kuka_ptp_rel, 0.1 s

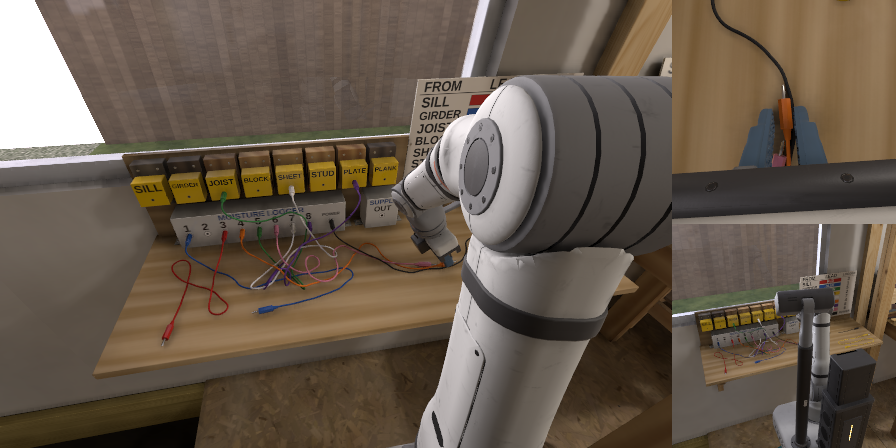R joints 11 7 123 -40 46 98, 463 -188 27, 7 -49 -87, -99 -15 0, 17. Torso joints 268. Base. Head -9 38. Camera 9 137 512, 78 -12 -61, -15 -99 0

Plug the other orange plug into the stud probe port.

PTP_REL {A1 0.18, A2 0.06, A3 0.08, A4 0.12, A5 -0.22, A6 -0.23}
